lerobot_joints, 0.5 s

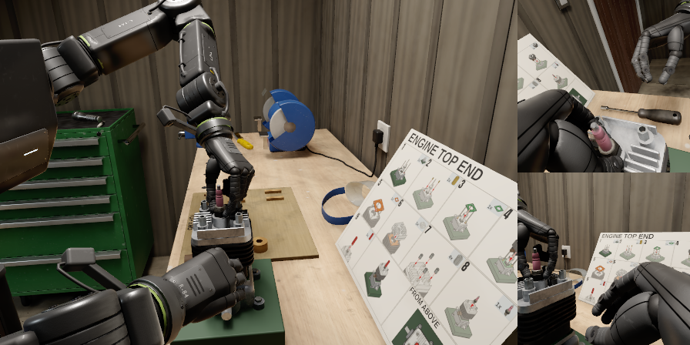R joints 36 55 -48 106 119 -35 -15, 482 -99 175, -18 76 -63, 79 49 36, 11, tips 13 27 105, 18 51 105, 3 51 105, -10 52 102, -23 53 92. L joints 121 39 -134 123 63 -22 80, 459 44 197, -15 -31 -94, -88 48 -2, 8, tips 13 -25 104, 13 -53 105, 6 -37 56, -8 -34 51, -18 -33 46. Torso joints 810. Base. Camera 625 -479 462, -18 92 -35, 98 18 -4
{"right_j1.pos": 36.1, "right_j2.pos": 55.2, "right_j3.pos": -47.8, "right_j4.pos": 106.3, "right_j5.pos": 119.0, "right_j6.pos": -35.0, "right_j7.pos": -15.1, "right_grip.pos": 13, "right_thumb_x.pos": 12.7, "right_thumb_y.pos": 27.4, "right_thumb_z.pos": 104.5, "right_index_x.pos": 17.6, "right_index_y.pos": 50.9, "right_index_z.pos": 105.4, "right_middle_x.pos": 3.4, "right_middle_y.pos": 50.8, "right_middle_z.pos": 105.2, "right_ring_x.pos": -10.4, "right_ring_y.pos": 51.5, "right_ring_z.pos": 102.4, "right_little_x.pos": -23.2, "right_little_y.pos": 53.1, "right_little_z.pos": 91.6, "left_j1.pos": 121.5, "left_j2.pos": 38.7, "left_j3.pos": -133.9, "left_j4.pos": 122.7, "left_j5.pos": 63.2, "left_j6.pos": -21.9, "left_j7.pos": 79.9, "left_grip.pos": 10, "left_thumb_x.pos": 13.3, "left_thumb_y.pos": -24.5, "left_thumb_z.pos": 104.1, "left_index_x.pos": 13.1, "left_index_y.pos": -53.3, "left_index_z.pos": 105.2, "left_middle_x.pos": 5.8, "left_middle_y.pos": -36.8, "left_middle_z.pos": 56.4, "left_ring_x.pos": -8.3, "left_ring_y.pos": -34.0, "left_ring_z.pos": 51.0, "left_little_x.pos": -17.6, "left_little_y.pos": -33.0, "left_little_z.pos": 45.8, "t1.pos": 809.9, "forward.pos": 0.0, "left.pos": 0.0, "turn_left.pos": 0.0}

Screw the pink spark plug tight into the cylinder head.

{"right_j1.pos": 36.2, "right_j2.pos": 55.1, "right_j3.pos": -47.9, "right_j4.pos": 106.3, "right_j5.pos": 118.9, "right_j6.pos": -34.9, "right_j7.pos": -14.9, "right_grip.pos": 13, "right_thumb_x.pos": 12.7, "right_thumb_y.pos": 27.4, "right_thumb_z.pos": 104.6, "right_index_x.pos": 17.6, "right_index_y.pos": 51.5, "right_index_z.pos": 105.8, "right_middle_x.pos": 3.4, "right_middle_y.pos": 50.9, "right_middle_z.pos": 105.2, "right_ring_x.pos": -10.5, "right_ring_y.pos": 51.4, "right_ring_z.pos": 102.4, "right_little_x.pos": -23.1, "right_little_y.pos": 53.6, "right_little_z.pos": 91.7, "left_j1.pos": 119.8, "left_j2.pos": 38.7, "left_j3.pos": -133.3, "left_j4.pos": 116.0, "left_j5.pos": 105.5, "left_j6.pos": -17.0, "left_j7.pos": 26.3, "left_grip.pos": 0, "left_thumb_x.pos": 13.8, "left_thumb_y.pos": -38.9, "left_thumb_z.pos": 99.4, "left_index_x.pos": 15.7, "left_index_y.pos": -36.8, "left_index_z.pos": 99.3, "left_middle_x.pos": 5.8, "left_middle_y.pos": -36.8, "left_middle_z.pos": 53.8, "left_ring_x.pos": -8.2, "left_ring_y.pos": -34.4, "left_ring_z.pos": 47.8, "left_little_x.pos": -17.7, "left_little_y.pos": -33.5, "left_little_z.pos": 43.6, "t1.pos": 809.7, "forward.pos": 0.0, "left.pos": 0.1, "turn_left.pos": 0.0}
